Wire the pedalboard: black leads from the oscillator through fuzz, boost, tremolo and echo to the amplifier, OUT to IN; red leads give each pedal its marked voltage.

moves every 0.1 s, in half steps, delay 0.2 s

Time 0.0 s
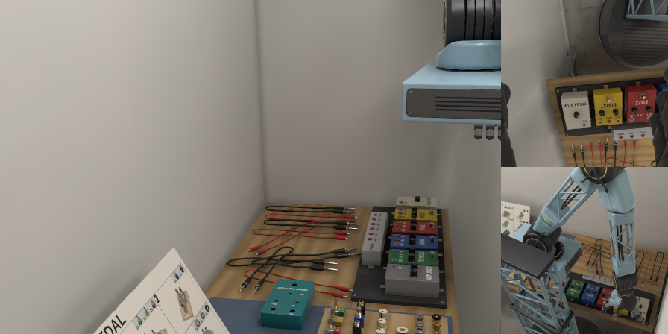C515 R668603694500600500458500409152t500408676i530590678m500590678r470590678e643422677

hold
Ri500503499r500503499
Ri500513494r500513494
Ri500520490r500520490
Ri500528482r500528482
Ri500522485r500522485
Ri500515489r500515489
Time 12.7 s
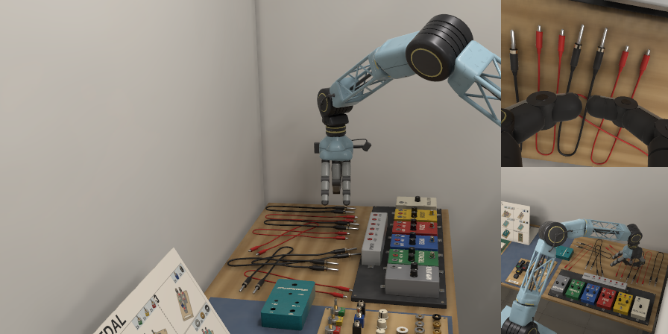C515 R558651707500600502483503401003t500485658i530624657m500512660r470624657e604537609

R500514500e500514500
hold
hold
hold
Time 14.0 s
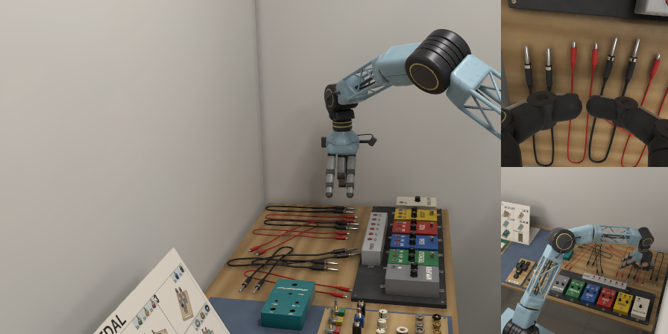C515 R566650722501600500475500403003t500485658i530624657m500512660r470624657e607546619

hold
R500502500
R500508500e505506502
R500522500e505520502
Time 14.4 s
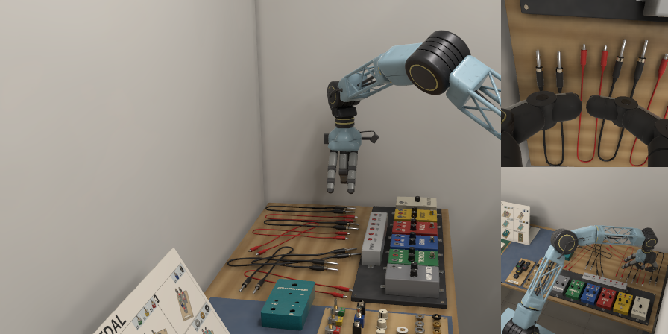C515 R568649725500600500473500404003t500485658i530624657m500512660r470624657e607547622

R500538500e501536502
R500550500e498544501
R500552500e498546501
R500546500e498544501
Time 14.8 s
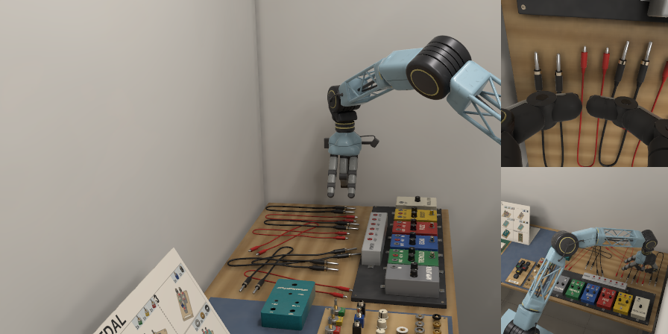C515 R568654725500600500473500404003t500485658i530624657m500512660r470624657e608551622

R500542500e500542500
R500540500e500542500
R500540500e500542500
R499540498e500540500
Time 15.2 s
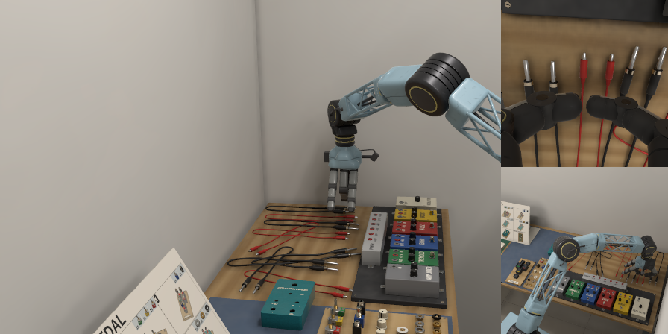C515 R568664725500600500473500404003t500485658i530624657m500512660r470624657e608561622

R499532498e502538499
R500516500e504526498
hold
R500500500
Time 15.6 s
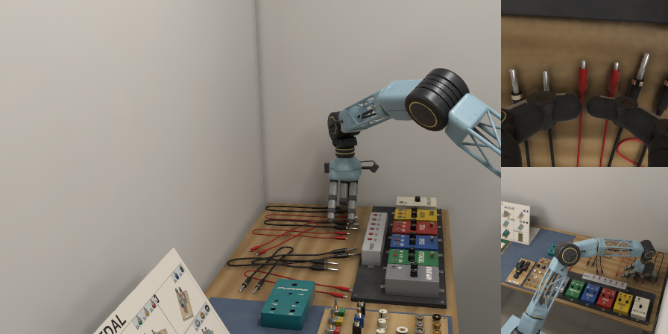C515 R568673725500600500473500404003t500485658i530624657m500512660r470624657e608570622

hold
hold
hold
R500504500
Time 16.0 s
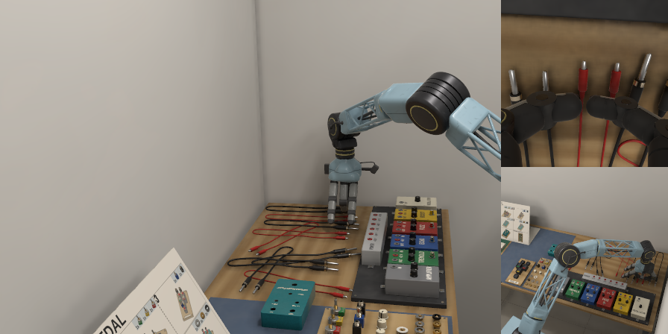C515 R568673725500600500473500404003t500485658i530624657m500512660r470624657e608571622

R501508502
R501510502
R501512502
R500512500
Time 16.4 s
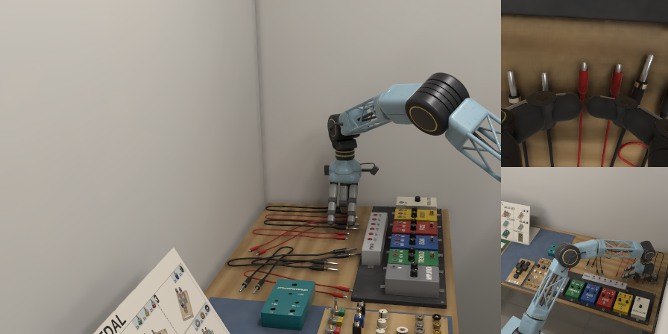C515 R568674725500600500473500404003t500485658i530624657m500512660r470624657e608571622

R500512500
R500510500
R500512500
R502512499
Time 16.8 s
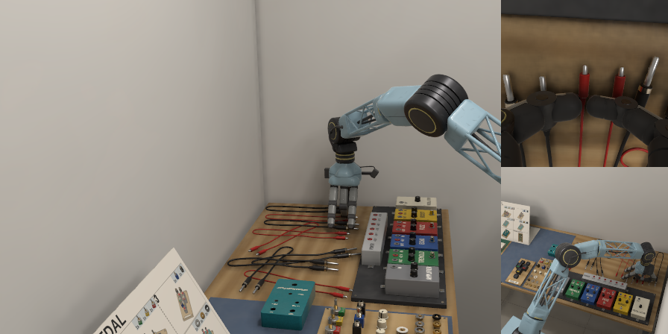C515 R568677725500600500473500404003t500485658i530624657m500512660r470624657e607572623

R500512500
R500500500m500501500
hold
Rm500501501
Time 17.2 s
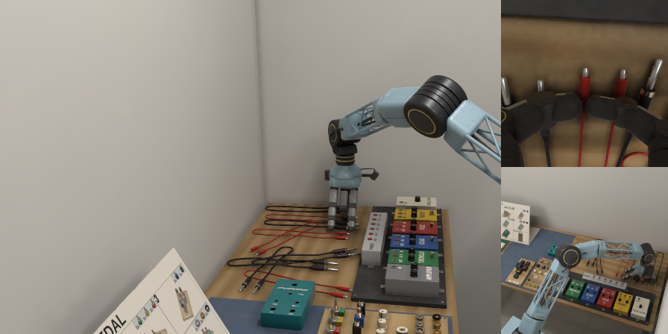C515 R568678725500600500473500404003t500485658i530624657m500512659r470624657e607573623

hold
hold
hold
hold
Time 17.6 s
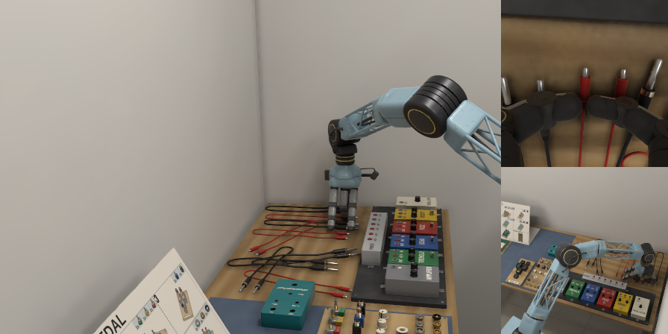C515 R568678725500600500473500404004t500485658i530624657m500512660r470624657e607573623

R500498500
R500494500
R502490499
R502490499493500503500
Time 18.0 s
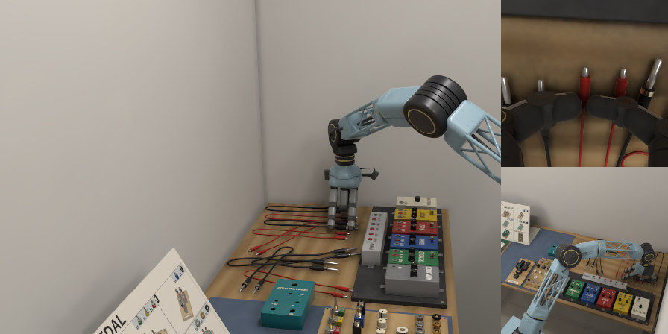C515 R568678725500600500473500404004t500485658i530624657m500513660r470624657e607573623

R503496501484500504500
R503504503486500504500
R500510500493500503500
R499510498
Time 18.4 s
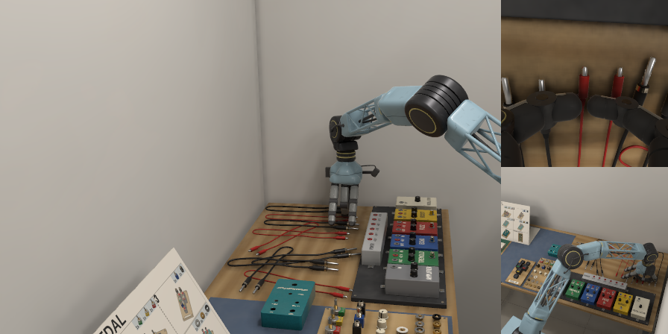C515 R568677725499600493473493404004t500485658i530625657m500513660r470625657e608573626

R501512502
R500500500
hold
Rt500499501
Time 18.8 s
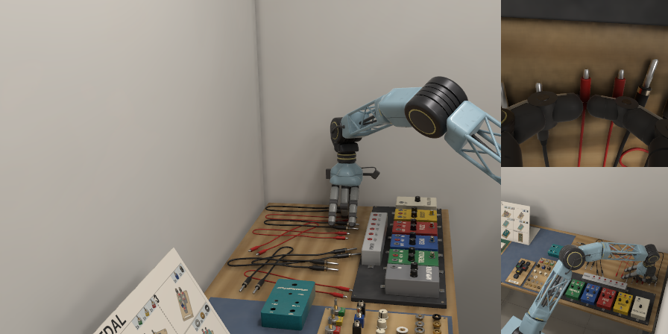C515 R568678725497600492473491404003t500486657i530625657m500513660r470625657e609574628

hold
hold
hold
hold
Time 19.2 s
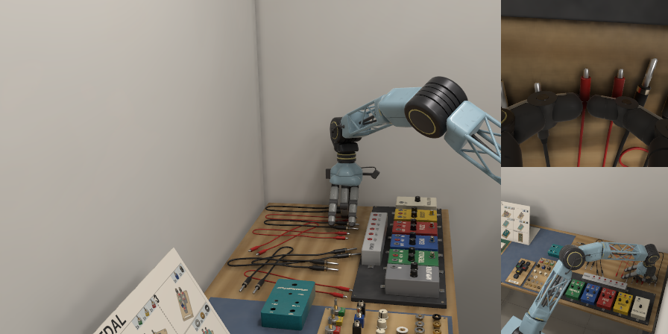C515 R568678725497600492473491404004t500486658i530625657m500513660r470625657e609574628

hold
hold
hold
R497500499t500501500m500498500
Rt500505500m500495500
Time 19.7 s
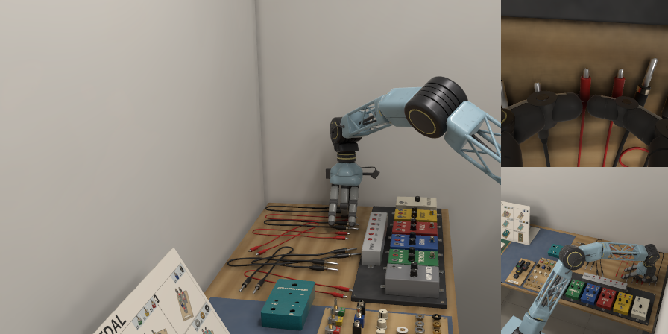C515 R568678725497600492473491404004t500486658i530625657m500513660r470625657e609574628

Rm500495500
Rt500500499m500498498
Rt500501497i500496503m500494495r500496503
Ri500493506r500493506
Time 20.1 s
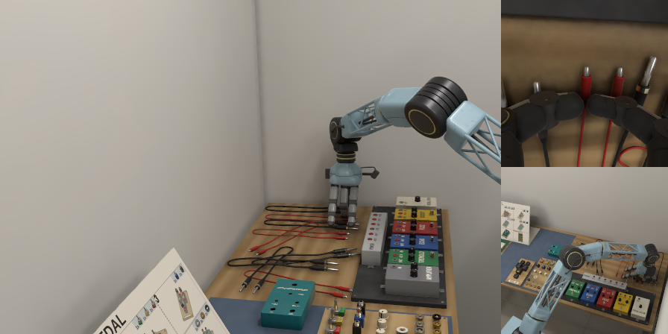C515 R568678725497600492473491404002t500487659i530625657m500512662r470625657e609574628

Rt500502498i500493506m500496497r500493506
R500494500i500493505m500497498r500493505
R500484500t500502499i500492506r500492506
R502472499i500493505r500493505
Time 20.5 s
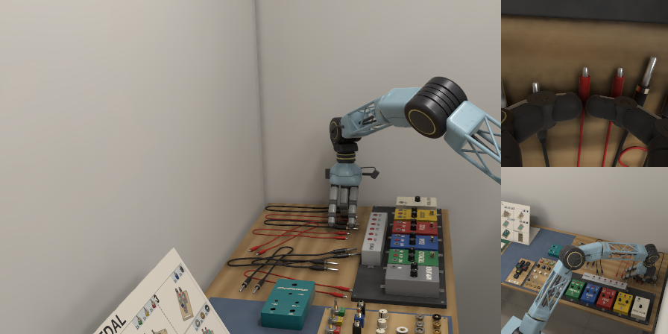C515 R568678725497600491473491404003t500485658i530618662m500511660r470618662e609574628

R502468499
R500478500
hold
hold
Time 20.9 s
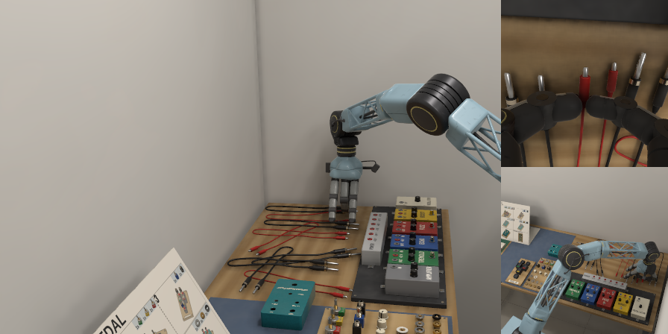C515 R568672725497600492473491404003t500485658i530611667m500511660r470611667e610572627

hold
R500476496
R502452488501500502500
R504436468499502513500
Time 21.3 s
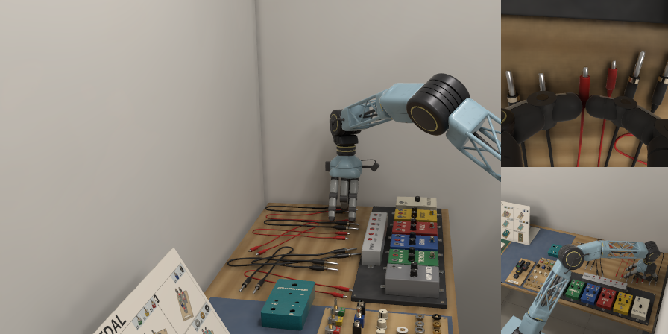C515 R568672725498600491473491404003t500485658i530611668m500511660r470611668e610572627

R503438449497502525500
R504458436496504536500
R504486427495506545500e570418456
R508506425495508550500
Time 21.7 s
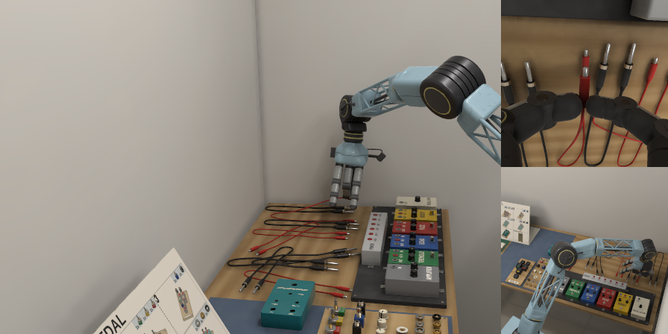C515 R568659717484598491474487404003t500485658i530611668m500511660r470611668e616561620

R509510427494508548500t500503499i500497502m500496498r500497502
R508506456497506529500i500495503r500495503
R503502486t500504498i500493504m500495497r500493504
R497502497498500501500i500493504m500494497r500493504
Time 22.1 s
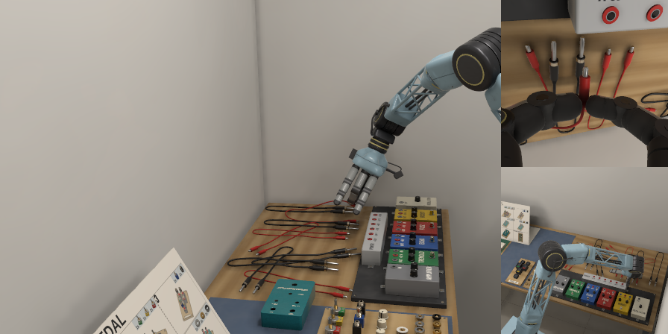C515 R569659701452587490474475407003t500485658i530609669m500511660r470609669e632545612

Rt500503498i500494503m500496498r500494503
Rt500502499i500499500m500497499r500499500
Ri500504498r500504498
R504508498499500503500i500507496r500507496
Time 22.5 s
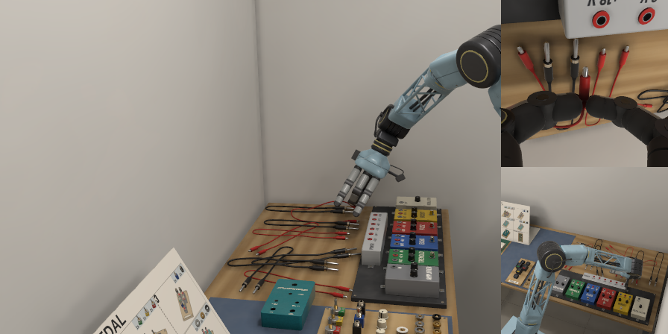C515 R568659700451586490474474407003t500486658i530602673m500511660r470602673e634543612

R514526492498500505500i500506497r500506497
R522536486497500508500
R523522488i500503498r500503498
R521502493
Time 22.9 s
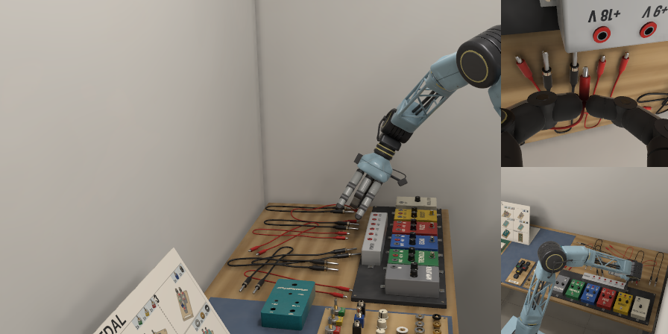C515 R570663699448585489475472407003t500486658i530608669m500511661r470608669e635544613

R514494498
R509492501
R509490501
R509488501498498496500
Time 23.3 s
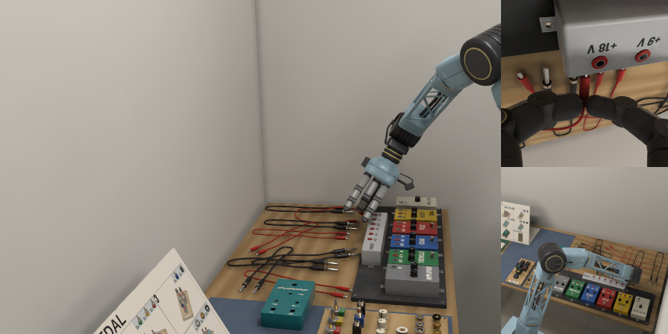C515 R574664698447584488475472407003t500486658i530610668m500511661r470610668e637543613

R509490501496496486500
R504494500493492473500
R500496500490488461500
R498498501487486453500t500503498i500499501m500496498r500499501
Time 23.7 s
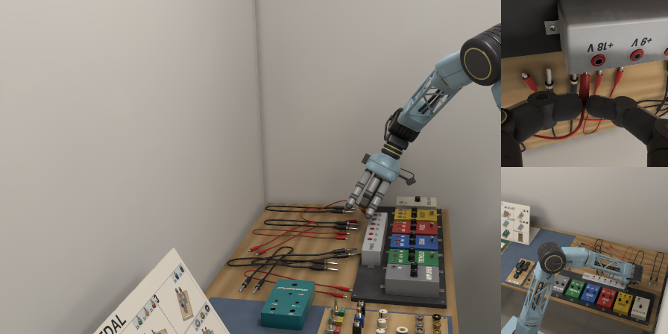C515 R576662698453587486475471407003t500486658i530610668m500511661r470610668e637542613

R496498502488486451500i500497502r500497502
R496498502488486451500i500495503m500495497r500495503
R496500500486486452500t500504498i500493504r500493504
R496502500486486450500i500492505m500494497r500492505
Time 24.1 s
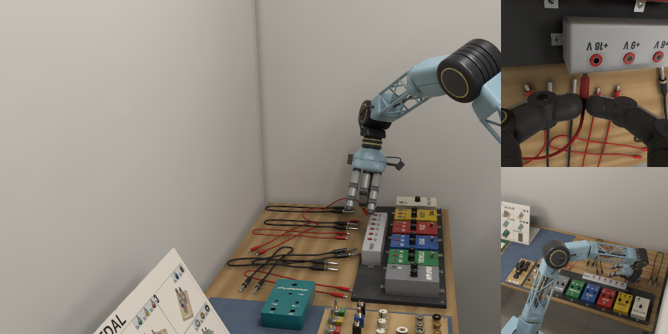C515 R577661698486596475475472407003t500486658i530609669m500511661r470609669e624551614

R496502500486486450500i500492504r500492504
R495504498489488459500i500493503r500493503
R497504499494492476500
Ri500497502r500497502
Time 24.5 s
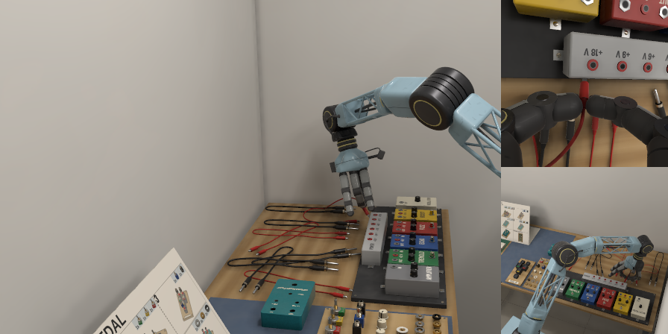C515 R577661698523591466475472407003t500486658i530599674m500511661r470599674e610568619

Rt500503498i500500501m500495497r500500501
Rt500502499i500505498m500496498r500505498
R500500500i500508495r500508495
R498494501502506504500t500504498i500509495m500493496r500509495
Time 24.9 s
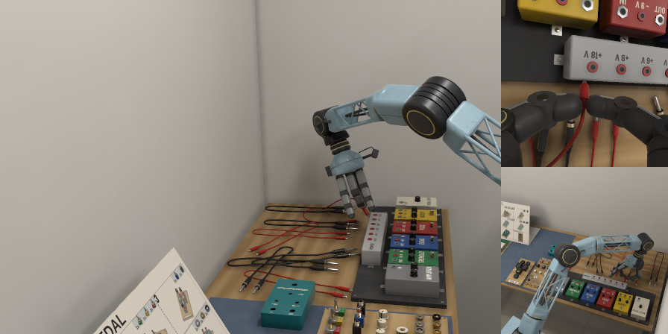C515 R577661698529589465475472407003t500486658i530597676m500512661r470597676e606573621

R494488502506514508500t500507496i500504498m500490494r500504498
R493474503514526514500i500498501m500488493r500498501
R488462503523540519500t500508495i500493503m500487492r500493503
R491454495528548521500t500510494i500494503m500485490r500494503
